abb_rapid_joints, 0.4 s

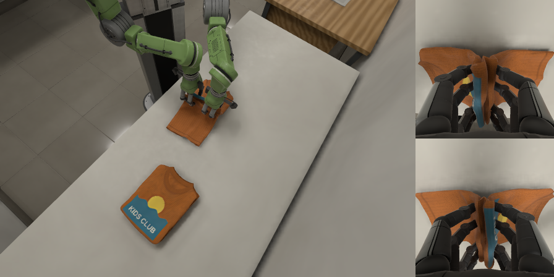R joints -32 -22 28 98 135 126 50, 344 -34 871, 5 3 -100, -47 89 0, 25, tips 18 -21 147, 18 20 147, -18 20 147, -18 -20 147. L joints -26 -8 42 64 139 125 -81, 437 15 870, -6 -2 -100, 45 -89 0, 24, tips 18 20 147, 18 -20 146, -18 -20 146, -18 20 147. Torso joints 813. Base. Camera 776 -266 1622, -28 24 -93, 49 87 8
T_ROB_R: MoveAbsJ [-32.1,-22.2,28.4,98.4,135.2,126.3,49.7], vmax, fine, tool0;
T_ROB_R: g_MoveTo 24.6;
T_ROB_R: Set_thumb [18.1,-20.5,146.6];
T_ROB_R: Set_index [18.4,20.1,146.6];
T_ROB_R: Set_middle [-18.4,20.1,146.8];
T_ROB_R: Set_ring [-18.4,-20.1,146.7];
T_ROB_L: MoveAbsJ [-25.6,-7.5,41.6,64.0,138.8,125.0,-80.9], vmax, fine, tool0;
T_ROB_L: g_MoveTo 24.2;
T_ROB_L: Set_thumb [18.3,20.1,146.7];
T_ROB_L: Set_index [18.4,-20.1,146.2];
T_ROB_L: Set_middle [-18.4,-20.2,146.4];
T_ROB_L: Set_ring [-18.4,20.0,146.5];
Set_torso [813.4];
Set_base [0.0,0.0,0.0];

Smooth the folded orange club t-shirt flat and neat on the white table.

T_ROB_R: MoveAbsJ [-32.6,-21.6,26.8,97.8,136.7,123.8,51.7], vmax, fine, tool0;
T_ROB_R: g_MoveTo 24.1;
T_ROB_R: Set_thumb [18.1,-20.3,146.5];
T_ROB_R: Set_index [18.4,19.5,146.5];
T_ROB_R: Set_middle [-18.4,19.4,146.8];
T_ROB_R: Set_ring [-18.4,-19.9,146.5];
T_ROB_L: MoveAbsJ [-25.3,-7.2,40.1,63.8,140.1,122.8,-79.9], vmax, fine, tool0;
T_ROB_L: Set_thumb [18.3,19.5,146.7];
T_ROB_L: Set_index [18.4,-20.3,146.2];
T_ROB_L: Set_middle [-18.4,-20.1,146.3];
T_ROB_L: Set_ring [-18.4,19.9,146.4];
